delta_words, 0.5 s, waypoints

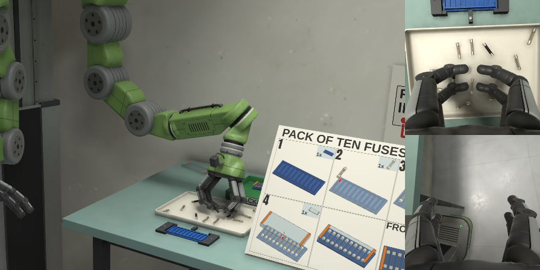R -417 533 1169, 54 82 -19, -51 13 -85, 126, tips 18 -74 147, 18 74 147, -18 74 147, -18 -74 147. L 60 580 1399, -21 93 -31, -84 0 55, 13, tips 18 14 131, 18 -15 131, -18 -14 130, -18 15 130. Base. Camera 590, 1 26 97, 100 -4 0

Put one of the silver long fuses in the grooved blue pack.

R right 0 L down 3 tipaway 0 close 11t500495500i500506500m500505500r500495500 B500500500
